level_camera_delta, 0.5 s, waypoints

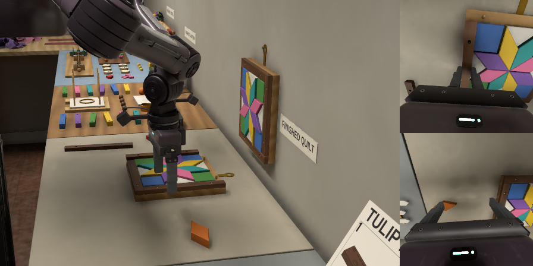R -74 487 1131, 1 100 0, -30 0 95, 110. L -98 552 1476, 0 100 0, 22 0 -97, 21. Base. Camera 600, 0 32 95, 100 -1 0

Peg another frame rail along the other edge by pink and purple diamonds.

R500500500 L500503501500500500510 B500500500
